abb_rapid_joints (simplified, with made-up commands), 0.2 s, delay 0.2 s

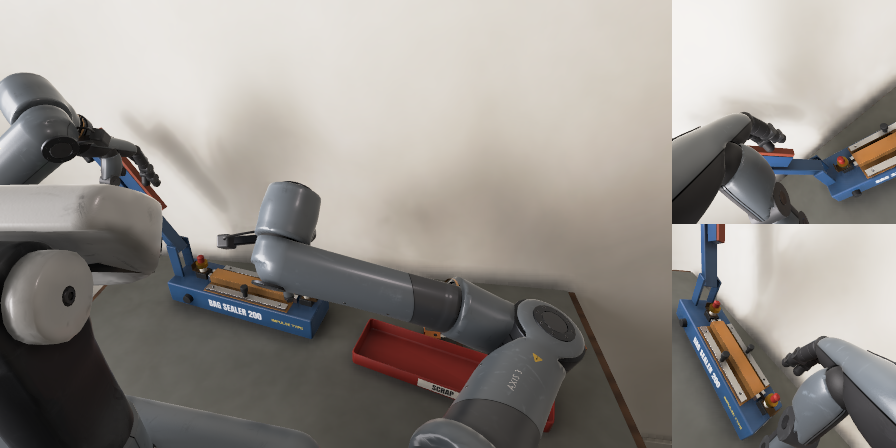R joints 69 45 -49 133 53 -97 71, 478 21 208, 7 2 -100, 95 32 7, 96, tips 17 -13 122, 29 106 123, 6 107 125, -13 40 67. L joints 37 82 3 122 81 -97 41, 512 325 309, 0 0 -100, -100 0 0, 96, tips 17 13 122, 29 -106 123, 6 -107 125, -13 -40 67. Torso joints 534. Camera -59 -194 673, 82 19 -55, 22 -98 -2
T_ROB_R: MoveAbsJ [69.4,45.2,-49.5,132.9,52.9,-97.4,71.2], v10, fine, tool0;
T_ROB_R: g_MoveTo 96.0;
T_ROB_R: Set_thumb [16.9,-13.0,121.9];
T_ROB_R: Set_index [29.1,106.0,123.5];
T_ROB_R: Set_middle [5.6,107.0,124.6];
T_ROB_R: Set_ring [-13.1,40.4,66.8];
T_ROB_L: MoveAbsJ [36.9,82.3,2.8,121.8,81.2,-97.2,41.1], v10, fine, tool0;
T_ROB_L: g_MoveTo 96.0;
T_ROB_L: Set_thumb [16.9,13.0,121.8];
T_ROB_L: Set_index [29.1,-106.0,123.5];
T_ROB_L: Set_middle [5.6,-106.9,124.6];
T_ROB_L: Set_ring [-13.1,-40.3,67.0];
Set_torso [534.0];

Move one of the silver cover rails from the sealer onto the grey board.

T_ROB_R: MoveAbsJ [69.5,45.0,-49.3,132.9,53.7,-98.7,72.7], v10, fine, tool0;
T_ROB_R: Set_thumb [16.8,-12.7,121.9];
T_ROB_R: Set_index [29.1,105.9,123.5];
T_ROB_R: Set_ring [-13.1,40.4,66.7];
T_ROB_L: MoveAbsJ [36.9,82.2,2.8,121.9,81.2,-97.2,41.1], v10, fine, tool0;
T_ROB_L: Set_thumb [16.9,12.7,121.9];
T_ROB_L: Set_ring [-12.9,-40.1,67.2];
